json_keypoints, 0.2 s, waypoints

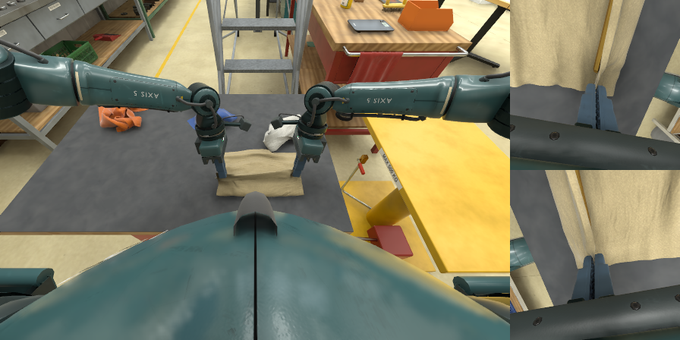R 416 -119 852, -28 13 -95, 96 0 -28, 2. L 412 93 850, -27 -10 -96, -96 0 27, 2. Base. Head 0 54. Camera 102 0 1298, 58 0 -81, 0 -100 0
{"right": {"points": [448.9, -134.0, 966.1, 405.0, -118.6, 854.9, 426.5, -118.7, 848.7]}, "left": {"points": [444.6, 105.7, 965.2, 401.7, 93.4, 853.3, 422.9, 93.5, 847.3]}, "base": [0.0, 0.0, 0.000], "head": [0.001, 0.950]}

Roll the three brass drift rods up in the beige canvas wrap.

{"right": {"points": [460.8, -133.9, 952.8, 414.7, -118.5, 842.7, 433.8, -118.6, 836.5]}, "left": {"points": [456.8, 105.7, 952.2, 412.0, 93.5, 841.1, 431.1, 93.6, 835.2]}, "base": [0.0, 0.1, 0.000]}
